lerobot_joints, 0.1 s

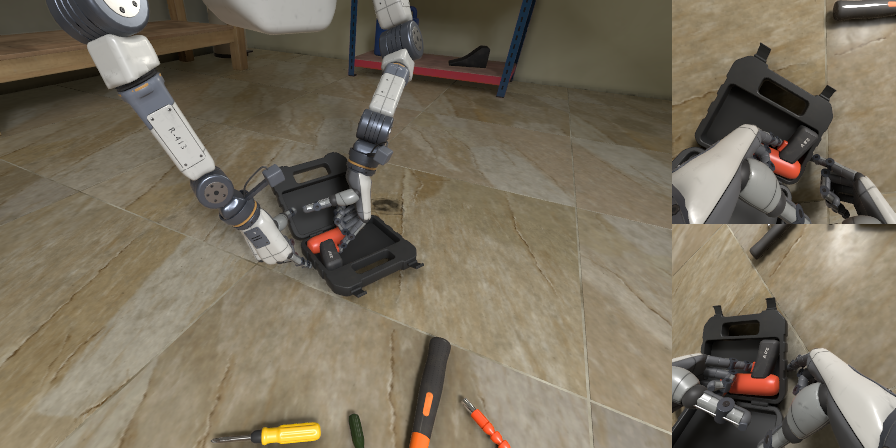R joints 46 41 -128 70 38 14 127, 273 -127 51, -33 80 -50, 70 -15 -70, 71, tips 15 -12 123, 14 103 124, 6 44 75, -10 40 66, -22 39 59. L joints 21 13 -69 71 40 -50 110, 295 -79 68, -29 -78 -56, -42 -42 80, 71, tips 15 12 123, 17 -104 125, 6 -44 74, -10 -40 66, -21 -39 60. Torso joints 17. Camera 763 -429 490, -64 51 -57, 61 79 2
{"right_j1.pos": 46.4, "right_j2.pos": 40.6, "right_j3.pos": -127.9, "right_j4.pos": 69.9, "right_j5.pos": 37.8, "right_j6.pos": 14.0, "right_j7.pos": 127.0, "right_grip.pos": 73, "right_thumb_x.pos": 14.6, "right_thumb_y.pos": -12.4, "right_thumb_z.pos": 122.9, "right_index_x.pos": 13.6, "right_index_y.pos": 102.6, "right_index_z.pos": 124.2, "right_middle_x.pos": 6.0, "right_middle_y.pos": 43.6, "right_middle_z.pos": 74.7, "right_ring_x.pos": -9.9, "right_ring_y.pos": 40.1, "right_ring_z.pos": 66.4, "right_little_x.pos": -21.7, "right_little_y.pos": 38.7, "right_little_z.pos": 59.3, "left_j1.pos": 20.8, "left_j2.pos": 13.3, "left_j3.pos": -69.1, "left_j4.pos": 71.0, "left_j5.pos": 39.7, "left_j6.pos": -50.3, "left_j7.pos": 109.8, "left_grip.pos": 74, "left_thumb_x.pos": 15.1, "left_thumb_y.pos": 12.0, "left_thumb_z.pos": 123.1, "left_index_x.pos": 16.5, "left_index_y.pos": -103.6, "left_index_z.pos": 124.5, "left_middle_x.pos": 6.0, "left_middle_y.pos": -43.8, "left_middle_z.pos": 73.9, "left_ring_x.pos": -9.8, "left_ring_y.pos": -40.0, "left_ring_z.pos": 66.0, "left_little_x.pos": -21.4, "left_little_y.pos": -39.1, "left_little_z.pos": 59.7, "t1.pos": 17.1}

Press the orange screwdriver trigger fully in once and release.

{"right_j1.pos": 46.5, "right_j2.pos": 38.8, "right_j3.pos": -128.8, "right_j4.pos": 68.6, "right_j5.pos": 37.3, "right_j6.pos": 17.2, "right_j7.pos": 127.7, "right_grip.pos": 58, "right_thumb_x.pos": 14.6, "right_thumb_y.pos": -12.5, "right_thumb_z.pos": 123.2, "right_index_x.pos": 23.6, "right_index_y.pos": 91.6, "right_index_z.pos": 127.1, "right_middle_x.pos": 5.8, "right_middle_y.pos": 43.4, "right_middle_z.pos": 74.4, "right_ring_x.pos": -10.2, "right_ring_y.pos": 40.3, "right_ring_z.pos": 66.2, "right_little_x.pos": -21.5, "right_little_y.pos": 38.8, "right_little_z.pos": 59.3, "left_j1.pos": 20.7, "left_j2.pos": 12.4, "left_j3.pos": -69.2, "left_j4.pos": 70.5, "left_j5.pos": 42.0, "left_j6.pos": -48.4, "left_j7.pos": 107.5, "left_grip.pos": 59, "left_thumb_x.pos": 14.9, "left_thumb_y.pos": 11.9, "left_thumb_z.pos": 123.1, "left_index_x.pos": 19.6, "left_index_y.pos": -85.7, "left_index_z.pos": 128.4, "left_middle_x.pos": 6.0, "left_middle_y.pos": -43.8, "left_middle_z.pos": 74.0, "left_ring_x.pos": -9.8, "left_ring_y.pos": -40.0, "left_ring_z.pos": 65.5, "left_little_x.pos": -21.2, "left_little_y.pos": -39.1, "left_little_z.pos": 59.4, "t1.pos": 17.1}
